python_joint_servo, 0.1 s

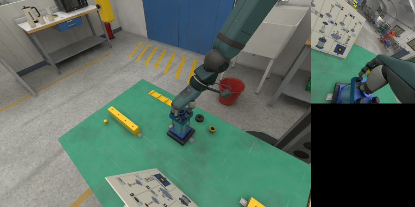R joints -58 69 83 -9 0, 384 555 180, 0 0 -100, 52 85 0, 9, tips 12 29 124, 20 62 126, 7 44 71. Torso joints 937. Base. Camera 184 859 645, 52 -46 -72, -74 -67 -11
arm.servo_j([-1.019, 1.211, 1.445, -0.159, -0.003])
arm.gripper.move(0.009)
arm.move_thumb(0.012, 0.029, 0.124)
arm.move_index(0.020, 0.062, 0.126)
arm.move_middle(0.007, 0.044, 0.071)
torso.move(0.937)
base.move(0.000, 0.000, 0.000)

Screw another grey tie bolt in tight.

arm.gripper.move(0.000)
arm.move_thumb(0.002, 0.037, 0.124)
arm.move_index(0.028, 0.055, 0.125)
arm.move_middle(0.007, 0.044, 0.070)
